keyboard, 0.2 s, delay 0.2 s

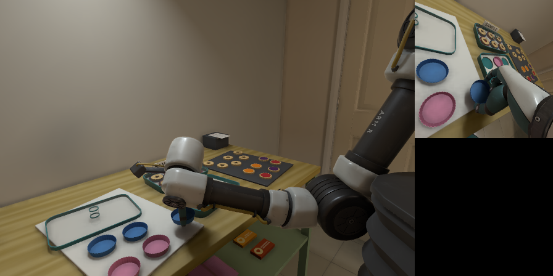R -76 352 539, 0 100 0, -11 0 99, 39, tips 15 9 124, 15 84 125, 6 43 69, -10 41 61, -22 40 56. Base. Camera 411, -1 26 97, 100 3 0

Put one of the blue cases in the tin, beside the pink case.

> d20 r4 w39 x15
